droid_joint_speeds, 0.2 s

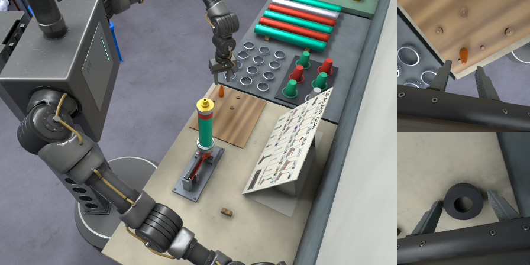R joints 45 23 17 35 -31 -84 133, 612 -524 7, 0 0 -100, 76 -65 0, 85. L joints 95 36 -125 98 -58 0 -100, 512 308 100, 0 0 -100, -94 -34 0, 44. Torso joints 722. Base. Camera 472 -694 1109, -4 58 -82, 100 4 -2

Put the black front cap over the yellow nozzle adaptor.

[0.03, 0.01, -0.04, -0.07, 0.05, 0.03, -0.04, 0.48, 0.00, -0.01, 0.00, -0.01, 0.00, 0.00, 0.00, 0.60, -0.001, 0.000, 0.000, 0.00]
